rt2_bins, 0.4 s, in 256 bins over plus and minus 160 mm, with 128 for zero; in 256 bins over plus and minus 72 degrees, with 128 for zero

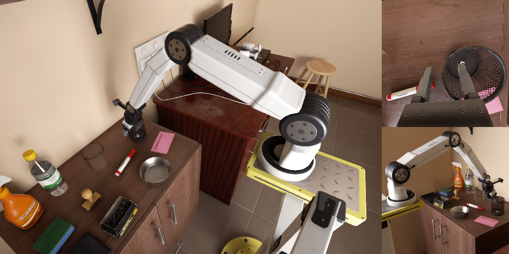R 713 4 76, 43 0 -90, 1 -100 0, 42. Camera 152 409 701, 37 -62 -69, -86 -51 0

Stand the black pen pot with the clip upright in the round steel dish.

0 128 128 128 128 128 128 247
